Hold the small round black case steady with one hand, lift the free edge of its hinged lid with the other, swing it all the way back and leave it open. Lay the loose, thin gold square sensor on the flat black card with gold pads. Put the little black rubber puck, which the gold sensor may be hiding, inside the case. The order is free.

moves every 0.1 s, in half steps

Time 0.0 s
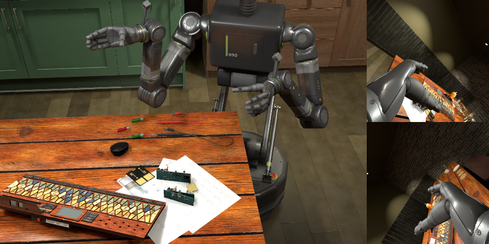C539 R436687591474488404404496527096t515488623i521606624m504606625r487607622l472604602e467773636 L549725561404498472472516594096t515512623i521394624m504394625r487393622l472396602e633792618

R501498502 L501498502
Rm500498500
Ri498500500m500481499r500489501l500498501
Ri496500500m500456485r500458494l502476507
Ri495500500m502444462r502436467l506446496
Rm502457456r503448447l507438468
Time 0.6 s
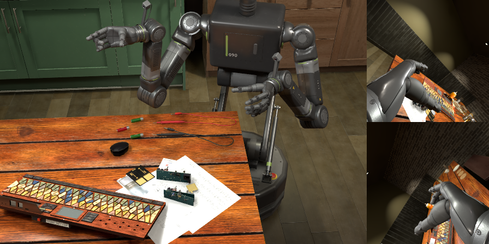C539 R436688591474488404404496527081t515488623i518606624m504563611r488565615l474579609e467773636 L549725561404498472472516594096t515512623i521394624m504394625r487393622l472396602e633792618

Ri498500500m502481467r502476454l504461454
Rr501496475l502487462
Rm500499493l500501484
Rm500500496r500500498l501500495
Rr500500498 Lt507496501i500497499m500499500
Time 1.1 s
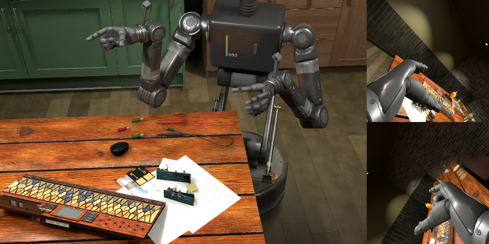C539 R436688591474488404404496527072t515488623i516605624m506544575r490540568l479539561e467773636 L549725561404498472472516594096t515512623i521394624m504394625r487393622l472396602e633792618

Rl500500498 Lt537474501i501491496m500491499r500496499
Lt558443487i503475486m500478495r499487495l497496497
Rl500500499 Lt552417467i505469479m500461482r497472485l494491493
Lt512410453i505469475m500464479r495469480l490484486
Lt487436463i503483483m501480487l491484485
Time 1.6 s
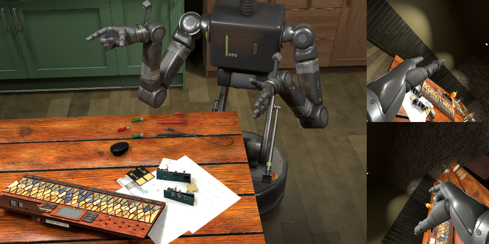C539 R436688591474488404404496527072t515488623i516605624m506544575r490540566l478539560e467773636 L549725561404498472472516595047t577418586i526360601m504353608r484363605l465386595e633792618

Li501497496m501493493r498491492l494492492
Lt487490496i499504504m500501500l497497497
Lt494505505i493525519m499525515r500510508l499501500
Lt492521511i491557526m499576514r502552520l502523512
Lt483535511i492577518m501597484r506591498l510563506
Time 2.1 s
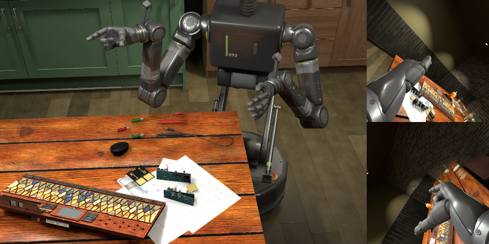C539 R436688591474488404404496527072t515488623i516605624m506544575r490540566l478539560e467773636 L549725561404498472472516594000t554411586i518399626m503401624r484389618l463395600e633792618

Lt471544501i497561506m503577455r507587459l515576477
Lt471538494i500534498m502535458r505551450l512553456
Lt480525495m501508480
Lt490512496i500503499m500502493l503501483
Lt496502498i500503499m500500495r500500494l501500495
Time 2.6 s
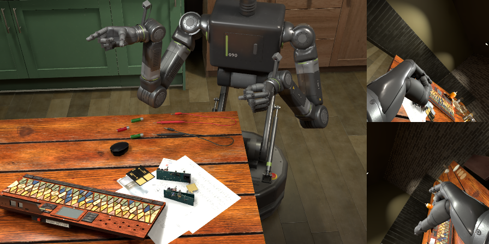C539 R436688591474488404404496527072t515488623i516605624m506544575r490540566l478539560e467773636 L549725561404498472472516594000t523455582i517447626m506457577r490460570l477461561e633792618

R503502500503498500500t500506501i499494501 L496498498t498502498i501506498
R503510500506496500500t500508502i499492502 L486500496502502499500
R502520499508494501500t500516504i500484504m500500498r500501499l501500499 L464502489505506493500t499501499
R500530497513492500500t500503500i500496500m500500499r500501500l501500500 L441504480506508489500i500501500
R499540493517488498500t500507501i500493501 L421504473507512486500
